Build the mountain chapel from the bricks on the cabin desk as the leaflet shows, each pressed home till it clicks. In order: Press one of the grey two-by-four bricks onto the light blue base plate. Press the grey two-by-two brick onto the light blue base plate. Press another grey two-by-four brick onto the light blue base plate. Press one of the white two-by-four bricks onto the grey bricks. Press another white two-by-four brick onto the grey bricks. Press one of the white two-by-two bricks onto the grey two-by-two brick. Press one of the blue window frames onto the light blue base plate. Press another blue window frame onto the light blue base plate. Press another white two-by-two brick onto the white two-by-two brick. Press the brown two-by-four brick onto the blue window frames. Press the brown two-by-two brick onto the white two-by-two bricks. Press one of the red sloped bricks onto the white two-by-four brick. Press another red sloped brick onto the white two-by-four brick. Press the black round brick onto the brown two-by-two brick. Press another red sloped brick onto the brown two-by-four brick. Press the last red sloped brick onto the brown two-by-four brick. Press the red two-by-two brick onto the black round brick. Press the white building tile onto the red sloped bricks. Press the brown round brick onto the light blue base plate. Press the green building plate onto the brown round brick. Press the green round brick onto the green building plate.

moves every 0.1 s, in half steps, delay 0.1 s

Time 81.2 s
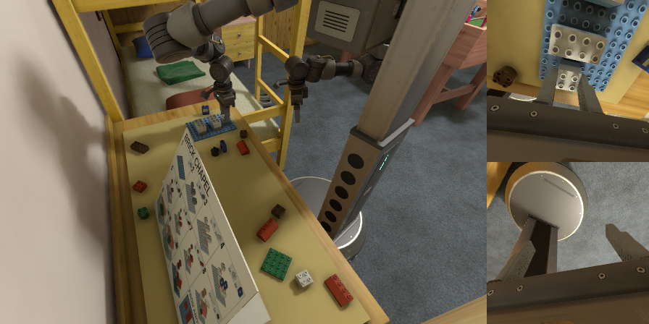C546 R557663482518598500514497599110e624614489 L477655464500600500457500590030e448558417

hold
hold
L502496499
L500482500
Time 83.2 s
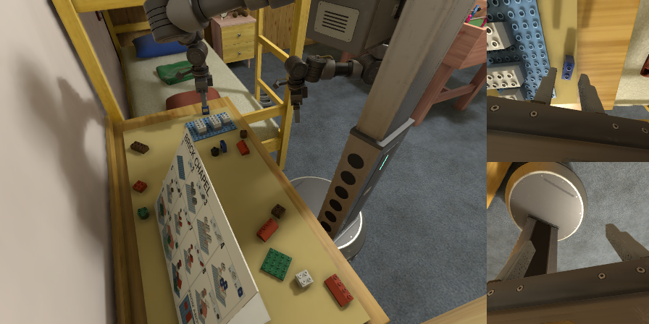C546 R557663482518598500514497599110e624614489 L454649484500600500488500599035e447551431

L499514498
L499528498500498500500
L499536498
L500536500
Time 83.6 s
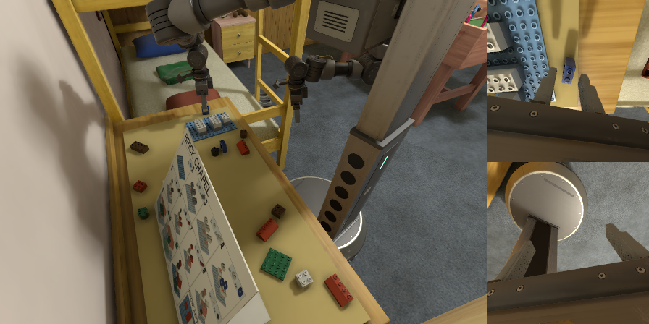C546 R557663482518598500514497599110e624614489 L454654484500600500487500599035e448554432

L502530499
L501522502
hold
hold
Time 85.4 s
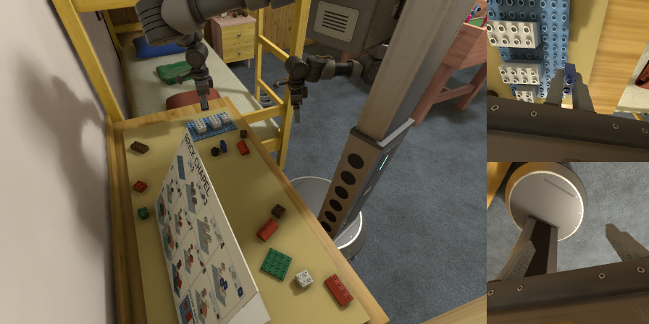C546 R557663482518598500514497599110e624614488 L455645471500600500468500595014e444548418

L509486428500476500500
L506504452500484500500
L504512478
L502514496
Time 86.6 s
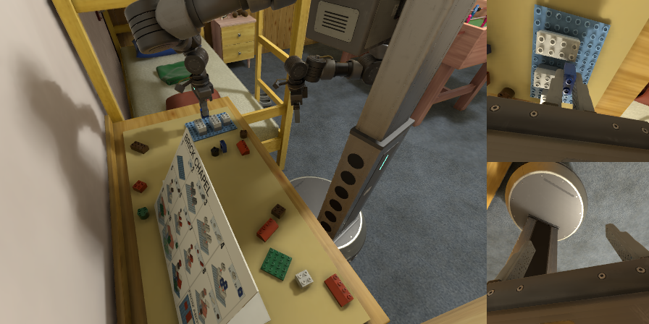C546 R557663482518598500514497599110e624614489 L457646460500600500457500590014e444548408

L500510500
L500510500
L500508500
hold
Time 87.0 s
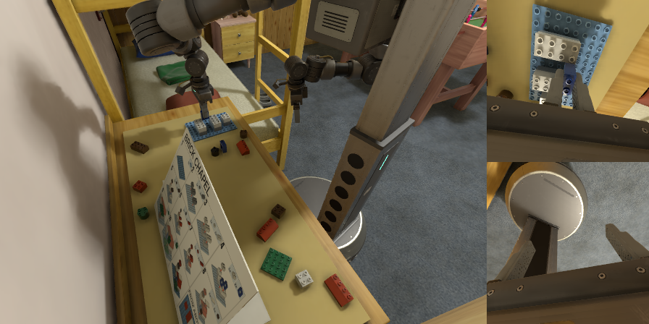C546 R557663482518598500514497599110e624614489 L457649460500600500457500590014e445550408

L501502502
hold
hold
hold
L500512500
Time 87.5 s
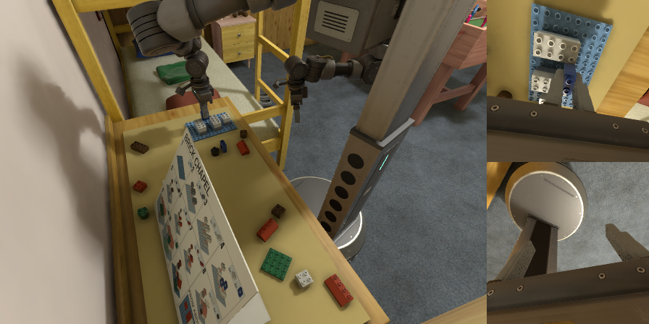C546 R557663482518598500514497599110e624614489 L457649460500600500457500590014e445550409

L500524500
L500532500
L500530500
L500524500
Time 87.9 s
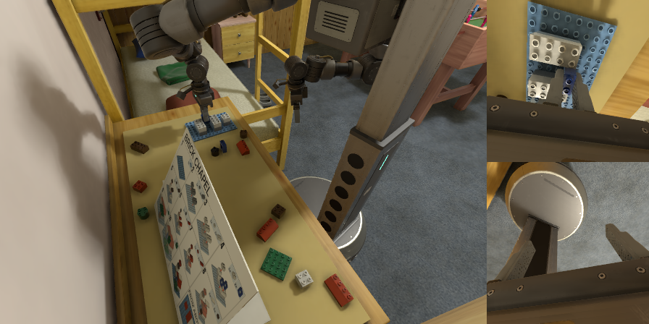C546 R557663482518598500514497599110e624614489 L457655460500600500457500590014e446553410

L502514499
L500506500
L500504500
L500508500
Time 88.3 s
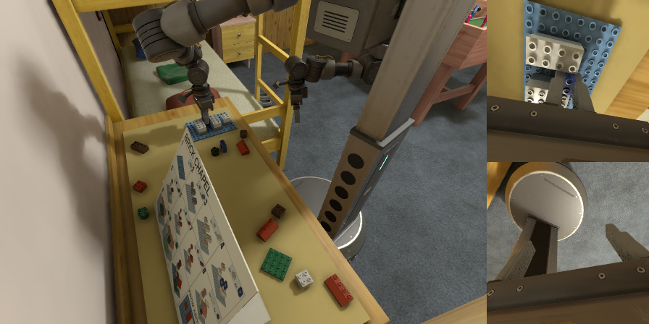C546 R557663482518598500514497599110e624614489 L457657460500600500457500590014e446554410

L500512500
L500516500
L500516500
hold
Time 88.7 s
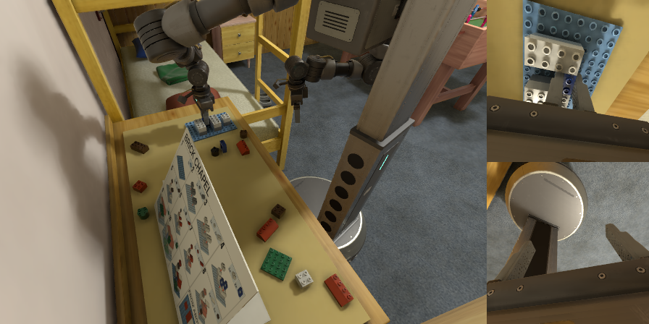C546 R557663482518598500514497599110e624614489 L457657460500600500457500590014e447555410

hold
hold
L502510499
L502502499499500498510
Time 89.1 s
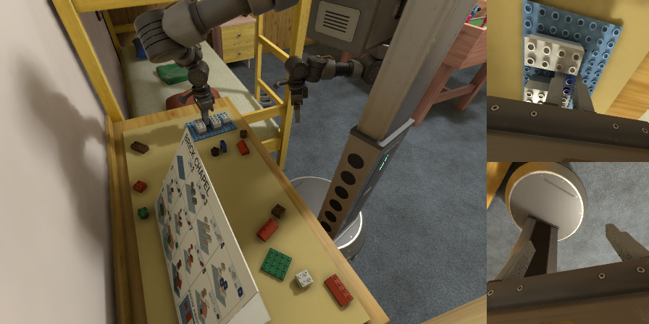C546 R557663482518598500514497599110e624614489 L457657460500600500457500590014e447555410

L500500500499500498508
hold
hold
L502494499
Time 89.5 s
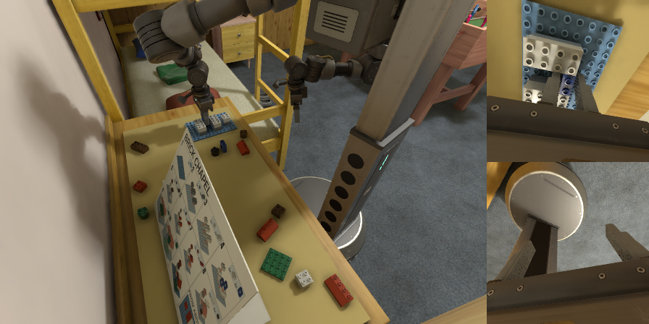C546 R557663482518598500514497599110e624614489 L457658461500600500457501590022e446555410

L502478499
L499458498500498500500e490472492
L502444496500488500500e489466488
L508442487500476500500e491468480
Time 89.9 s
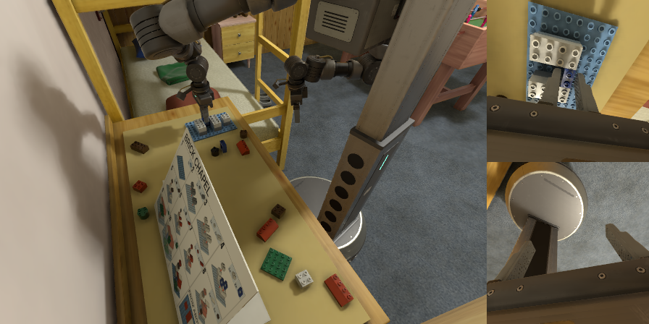C546 R557663482518598500514497599110e624614488 L457652460500600500455500590022e446552409

L515456475500460500500
L521474464500448500500
L524486457500444500500
L527490450500442500500
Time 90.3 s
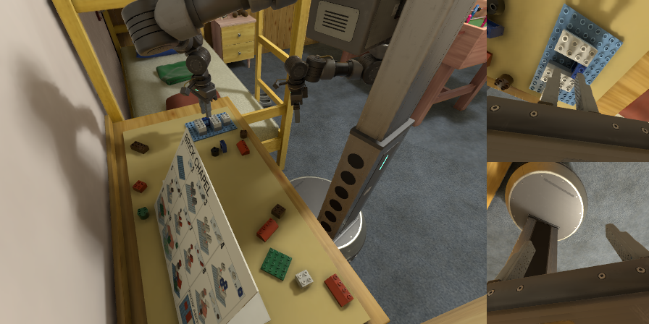C546 R557663482518598500514497599110e624614489 L461643453500600500427500569022e445547401

L530496448500442500500
L530498448500442500500
L530500448499442498500
L530502448499440498500
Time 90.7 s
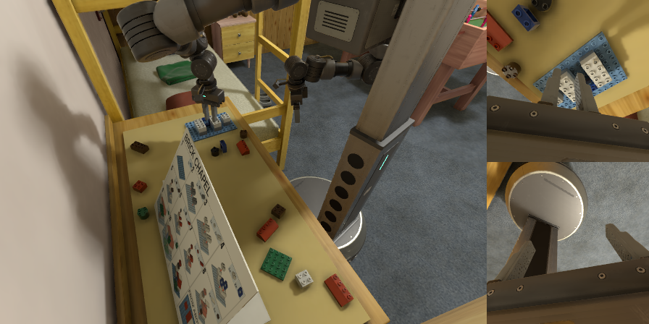C546 R557663482518598500514497599110e624614489 L467643442500600500406500533022e446547392

L530506448500442500500
L528510449500442500500
L528512449500444500500e510492464
L528514452500444500500
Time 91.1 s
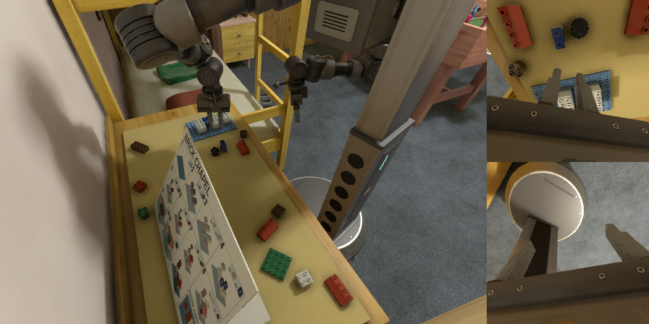C546 R557663482518598500514497599110e624614489 L473645432500600500400500492022e448546383

L524514457500450500500
L520514465500458500500
L513514477500472500500
L508512487500484500500
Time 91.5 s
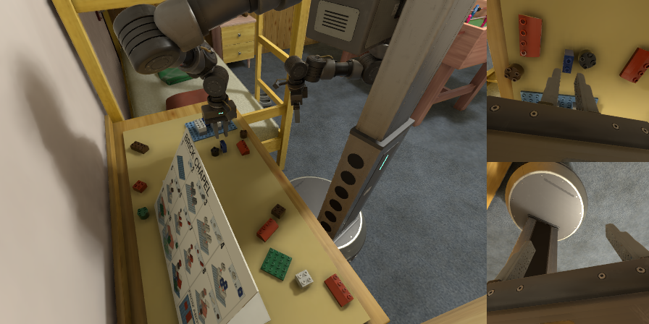C546 R557663482518598500514497599110e624614489 L477648424500600500407500462022e450546378

L504510495
L502508499
L500504500500500500500
hold
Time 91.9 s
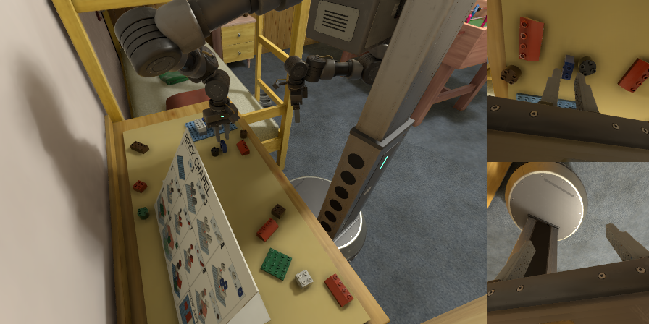C546 R557663482518598500514497599110e624614489 L477649424500600500409500460022e451546378

hold
L500518500
L503534501500498500500
L503536501
L501526502500500500478
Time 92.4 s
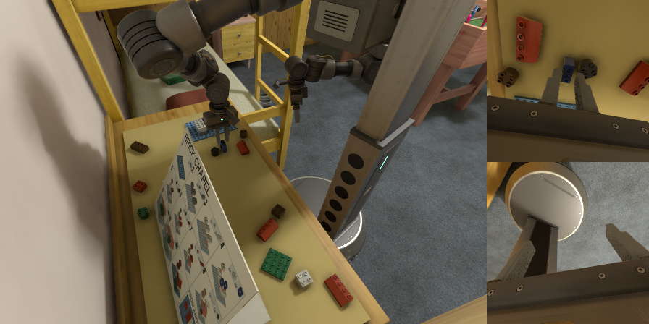C546 R557663482518598500514497599110e624614489 L477654424500600500409500459022e451549379

L500514500
L500504500
hold
L500498500
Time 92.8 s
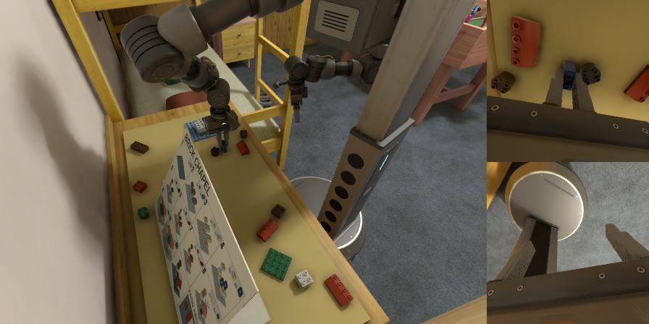C546 R557663482518598500514497599110e624614489 L477656424500600500409500459014e451550379

L499482506500508500500
L497466514500518500500
L496458527500536500500
L495462535500550500500
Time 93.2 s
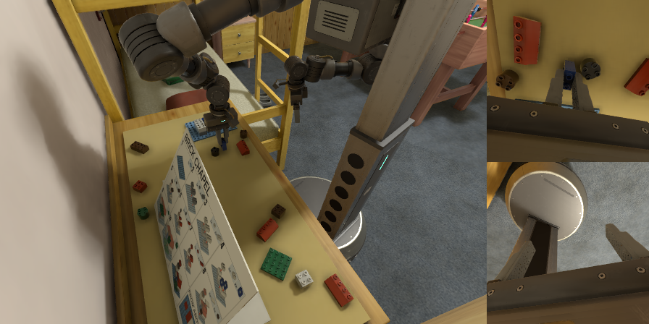C546 R557663482518598500514497599110e624614489 L477653425500600500406500465014e451549379

L492464542499558498500
L492466544499560498500
L491468543500560500500
L489470541500560500500e484488537
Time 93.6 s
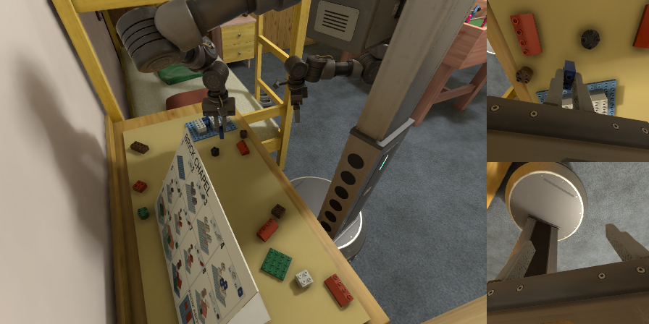C546 R557663482518598500514497599110e624614489 L475644434500600500400501508014e448547387

L487472538500558500500
L482478537500560500500
L478484535500560500500
L475490531500560500500
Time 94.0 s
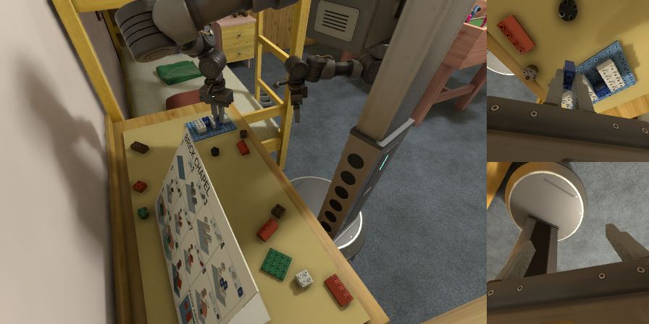C546 R557663482518598500514497599110e624614489 L472639442501600500413501550014e445545393

L472496529501560502500
L466502525501558502500
L466508521500552500500
L468514517500542500500
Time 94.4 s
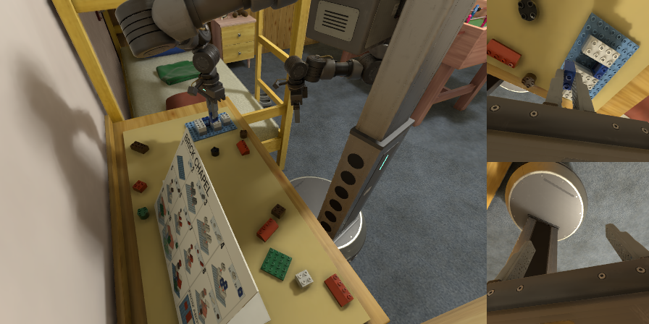C546 R557663482518598500514497599110e624614489 L466639447500600500441500581014e445545397

L479516512501528502500
L491516504501514502500
L498514501
L500510500500502500500
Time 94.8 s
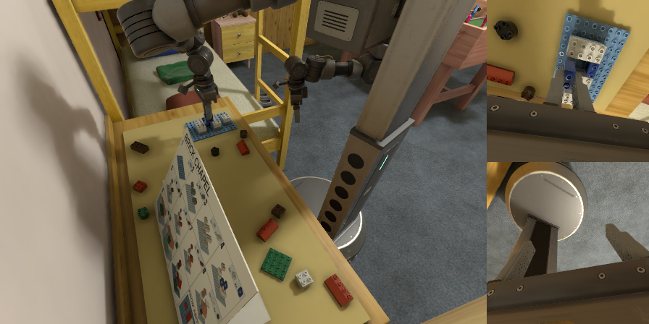C546 R557663482518598500514497599110e624614489 L462642449500600500456500590014e445546398

L500506500
hold
hold
hold
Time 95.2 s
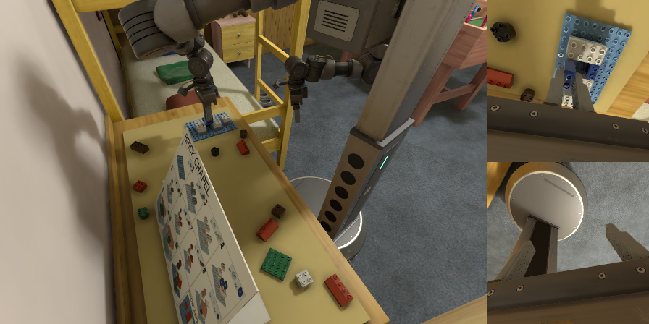C546 R557663482518598500514497599110e624614489 L462643450500600500457500590014e445547398

L500502500
L500506500
L500510500
L500510500
L500510500
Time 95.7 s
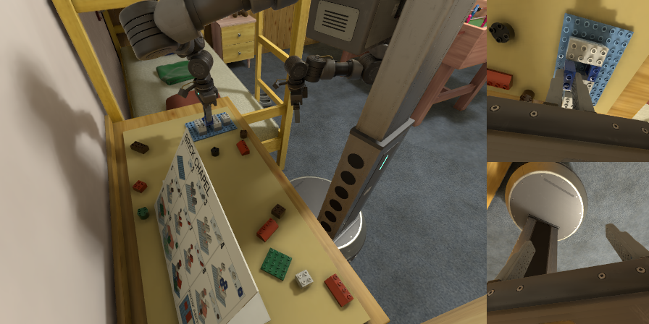C546 R557663482518598500514497599110e624614489 L462645449500600500457500590014e445548398

L501508502
hold
L500502500
hold
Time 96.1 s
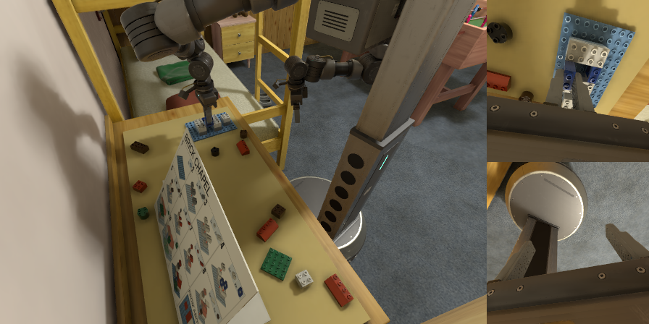C546 R557663482518598500514497599110e624614489 L462646450500600500457500590014e445548398

hold
hold
L502512499
L502524499
L501532502
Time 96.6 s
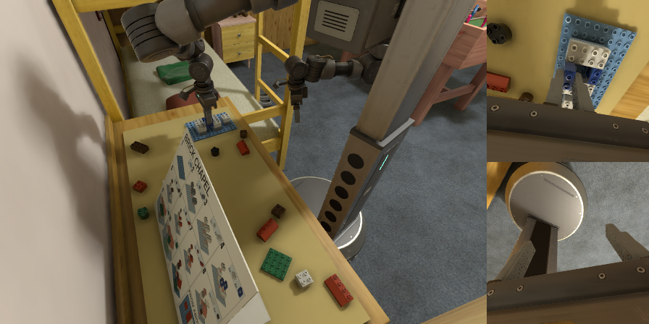C546 R557663482518598500514497599110e624614489 L462649449500600500457500590014e446550398

L499530503e502512511
L500524500e500506507
L502514499
L500506500
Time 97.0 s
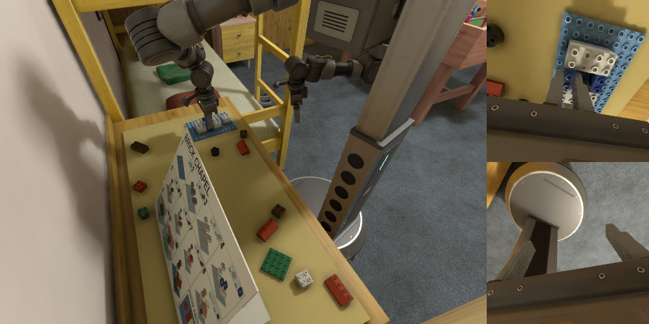C546 R557663482518598500514497599110e624614489 L462654450500600500457500590014e446552400

L500504500
L500508500
L500512500
L500516500
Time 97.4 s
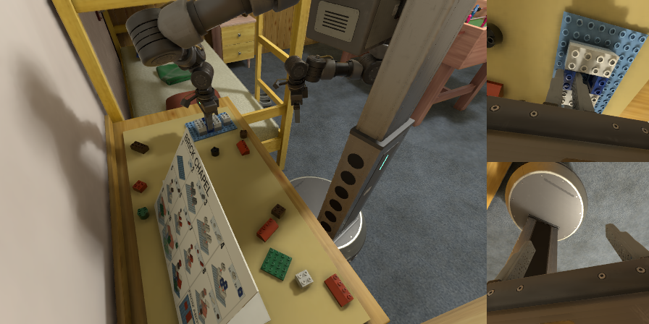C546 R557663482518598500514497599110e624614489 L462655450500600500457500590014e446552400

L500516500
L500518500
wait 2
L500510500
L500502500499500498510
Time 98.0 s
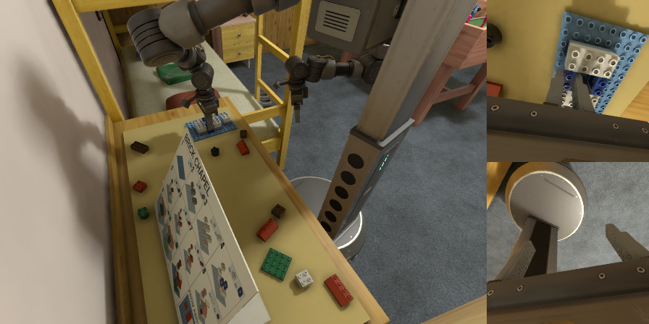C546 R557663482518598500514497599110e624614489 L462655450500600500456500590014e447552400

L500500500499500498508
L500500500500500500500
L502500499
L502496499
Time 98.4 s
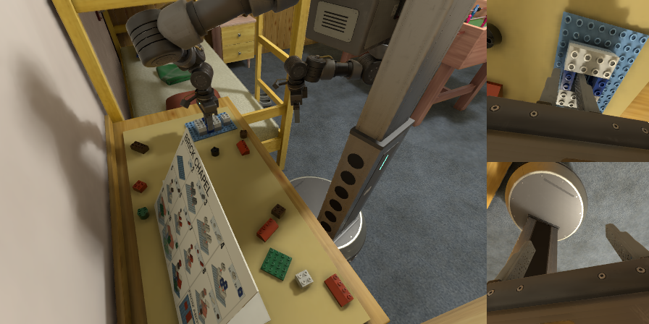C546 R557663482518598500514497599110e624614489 L462655450500600500456500590022e446552400

L502476499
L504456495
L516448467
L532452434500500500505
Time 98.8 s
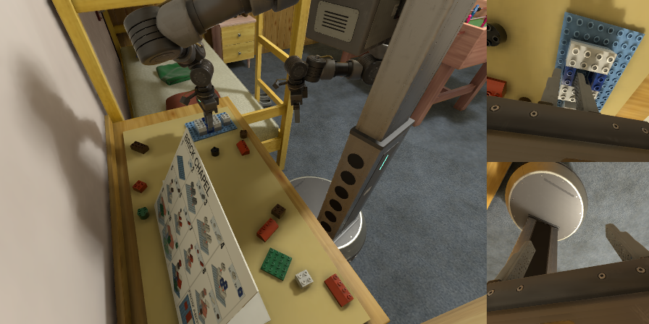C546 R557663482518598500514497599110e624614488 L462649449500600500457500590022e446548397

L544466409
L550480400500500500507
L551492397
L549498398499500498503
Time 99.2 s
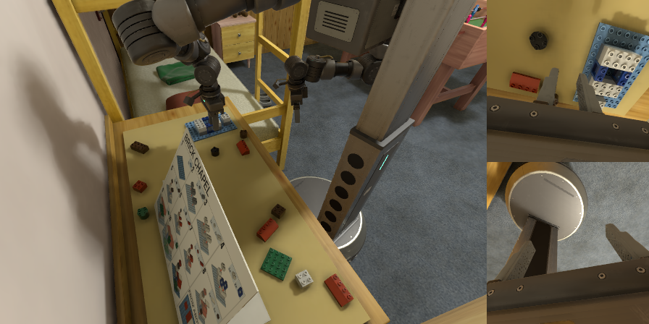C546 R557663482518598500514497599110e624614488 L472643430500600500456500590029e449543379

L549500398
L552500396500502500503
L552500396
L552500396
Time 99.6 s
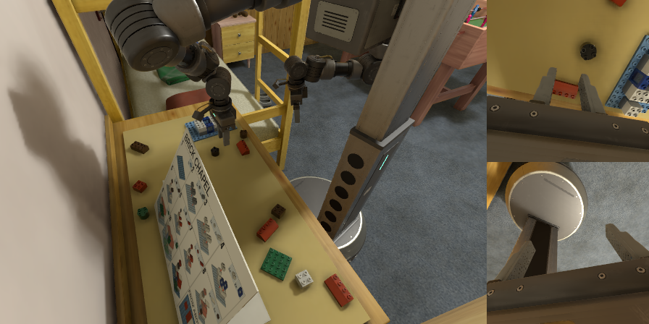C546 R557663482518598500514498599110e624614488 L482643409500600500457500590035e456535362

L552500399
L552500399502500499505
L550498400
L548498397500500500500
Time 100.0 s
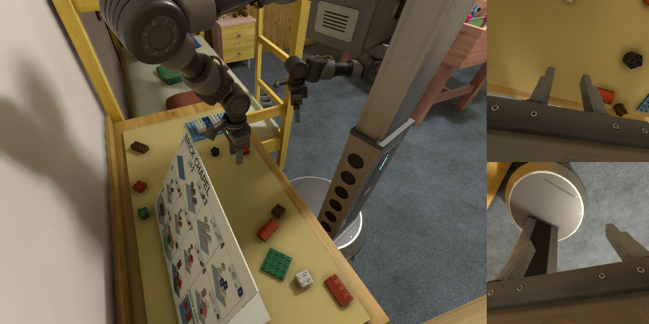C546 R557663482518598500514497599110e624614488 L493643387500600500457500590040e462525352

L549500398
L547500400501500502505
L549500398
L547500400
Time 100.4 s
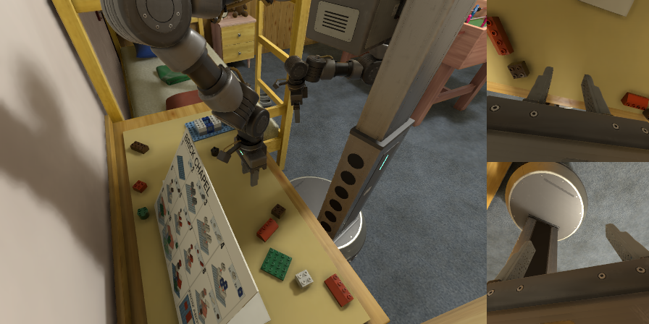C546 R557663482518598500514497599110e624614488 L504643365500600500457501590045e464525350

L549502401
L550504400500500500504e518548488
L551508397
L553512393
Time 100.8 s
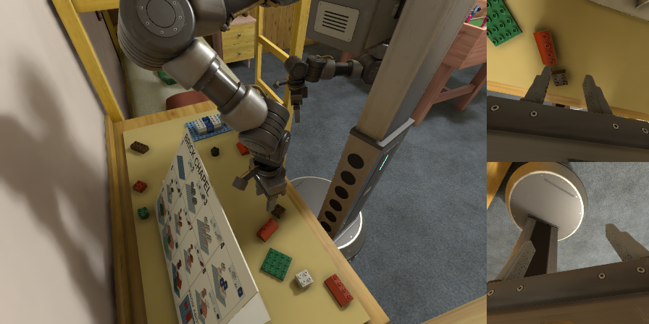C546 R557663482518598500514497599110e624614488 L513643345500600500458500591049e467534347

L552518396
L550522400500502500500
L549526401e562556467
L548526404e569546462
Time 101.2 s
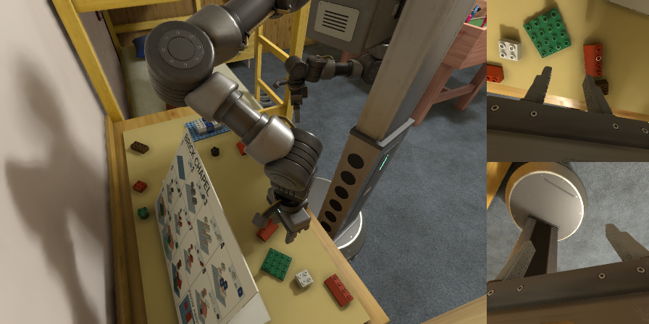C546 R557663482518598500514497599110e624614488 L524647323501600501458500591049e477547342

L545522411498500501500
L538520425
L525518449
L512518472
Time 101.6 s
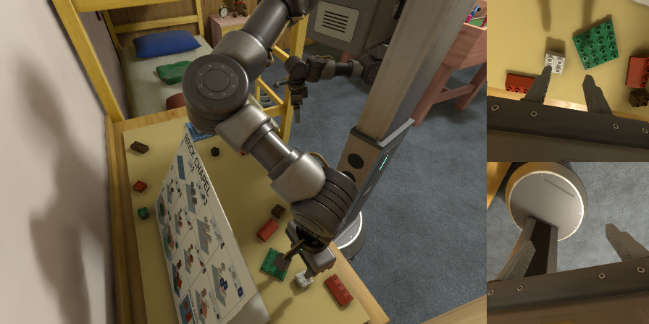C546 R557663482518598500514497599110e624614488 L533652306501600501458500591049e490555336

L503512491
hold
hold
hold
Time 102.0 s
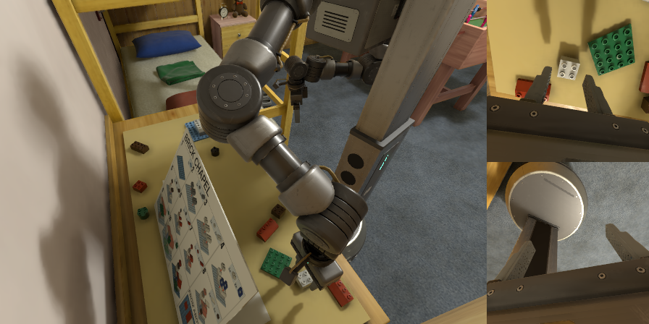C546 R557663482518598500514497599110e624614488 L534654304500600500458500591049e491556336

L499518498
L498534497
L497538499
L500528500
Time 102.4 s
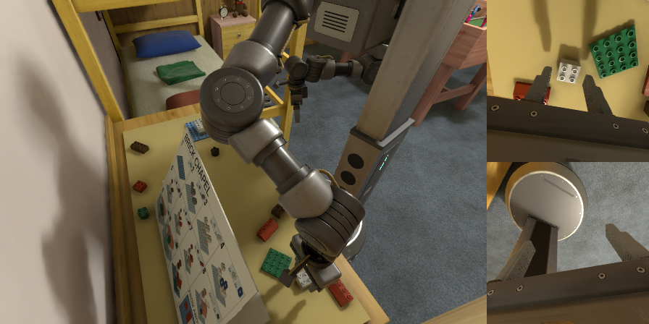C546 R557663482518598500514497599110e624614489 L534658303500600500458500591049e493558336

L500516500
hold
hold
L501498502500500500460
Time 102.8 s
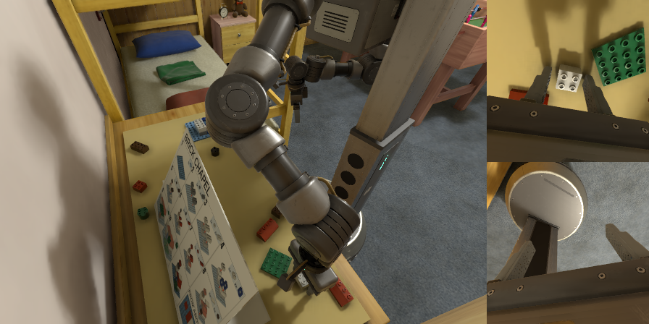C546 R557663482518598500514497599110e624614489 L534661303500600500458500591049e494559336

L501500502500500500460
L500500500500500500460
hold
L500498500500500500466
hold
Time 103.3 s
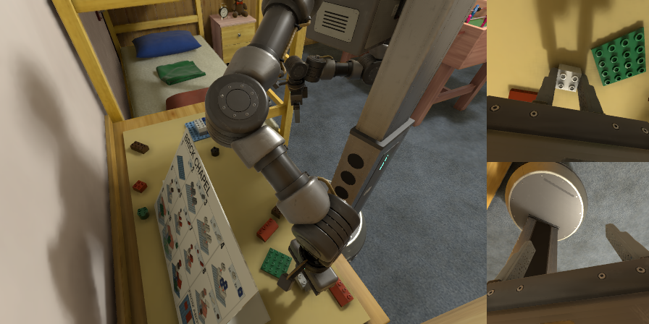C546 R557663482518598500514497599110e624614489 L534661303500600500458500591030e494559336

L501496502
L499478506
L495454513
L486434536
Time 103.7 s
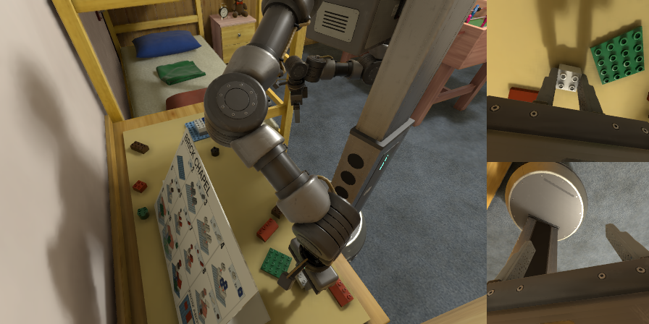C546 R557663482518598500514497599110e624614489 L534660304500600500458500591030e493558336

L478430564
L470442584
L466460596
L464480603
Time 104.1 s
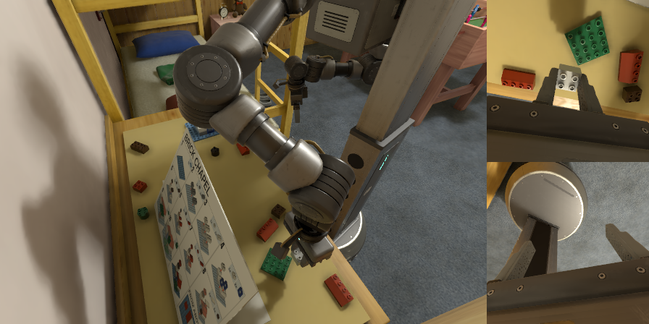C546 R557663482518598500514497599110e624614489 L529646318500600499458501591030e479545340

L463492605
L463498605
L464500607
L463500605500498500500
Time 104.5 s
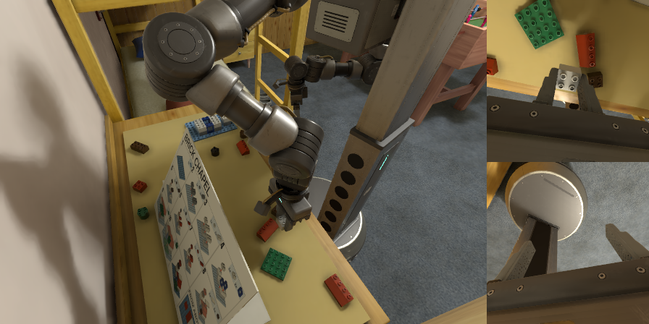C546 R557663482518598500514497599110e624614489 L521644339500600500458500591030e470537345

L465500604
L465500604
L464500603
L464500603
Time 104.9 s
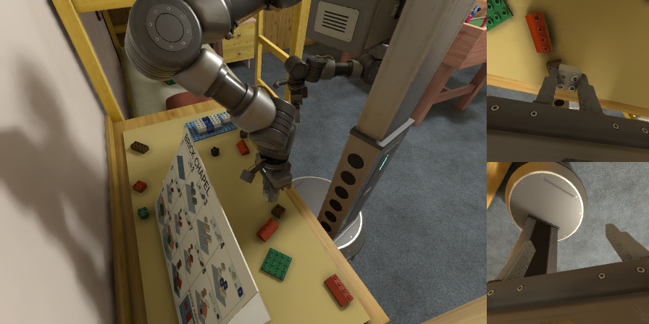C546 R557663482518598500514497599110e624614489 L514644361500600500458500591030e466533349

L465500601
L467500598
L468500592
L470500586
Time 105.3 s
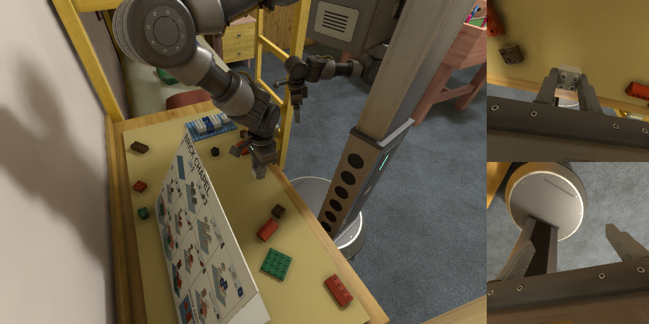C546 R557663482518598500514497599110e624614489 L506644382500600500457500591030e463533352

L472500580
L476502577e479542536
L473500577e475550551
L471500581
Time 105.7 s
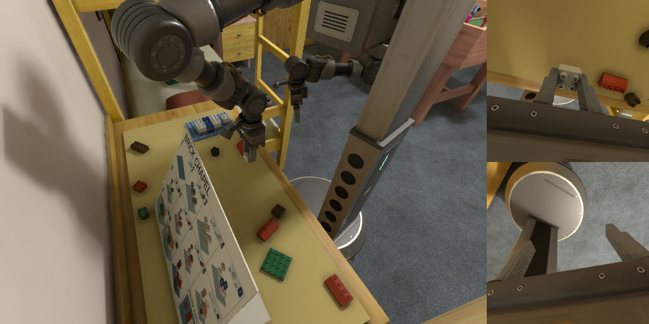C546 R557663482518598500514497599110e624614489 L500644399500600501458499591030e459541359

L470500586497498499500
L467502593
L465502597
L463502601
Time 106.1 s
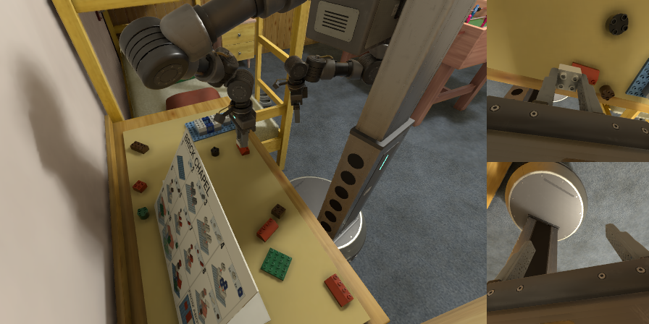C546 R557663482518598500514497599110e624614489 L493644418500600500457500590030e453552377

L464502603e476528599
L466502603e475512602
L466502603e475498602
L464502603e482492597
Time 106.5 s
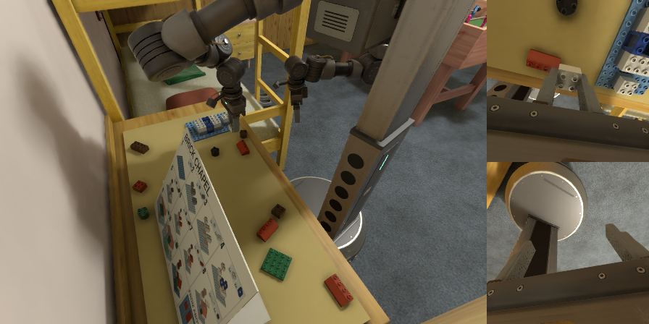C546 R557663482518598500514497599110e624614489 L486644439500600500457501590030e448556398

L465504601e486490592
L468504592e489486583
L474504576e495490567
L482508548
